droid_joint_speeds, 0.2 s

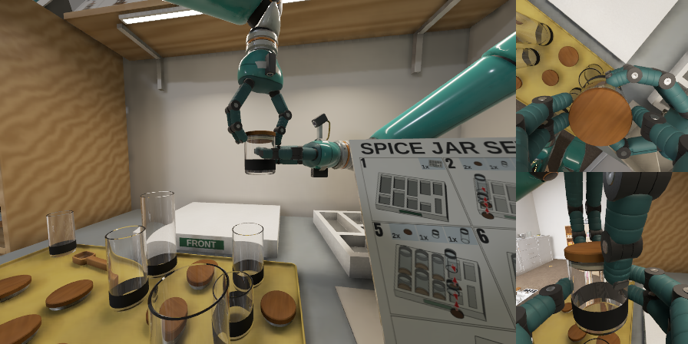R joints 120 72 -121 97 42 58 135, 523 -73 246, 1 100 1, 100 -1 0, 52, tips 0 -38 145, 12 31 147, -12 31 147. L joints 136 27 -82 64 -69 97 -5, 522 -66 281, 0 2 -100, 31 -95 -2, 60, tips 0 39 145, 12 -38 147, -12 -39 146. Torso joints 396. Base. Camera 188 -13 237, 99 -14 -8, -14 -99 0

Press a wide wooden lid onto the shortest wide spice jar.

[0.00, 0.00, 0.00, 0.00, 0.00, 0.00, 0.00, 0.71, 0.000, 0.000, 0.000, 0.000, 0.000, 0.000, 0.000, 0.000, 0.000, 0.00, 0.00, 0.00, 0.00, 0.00, 0.00, 0.00, 0.69, 0.000, 0.008, 0.000, 0.000, -0.012, 0.000, 0.000, -0.006, 0.000, 0.000, 0.000, 0.000, 0.00]
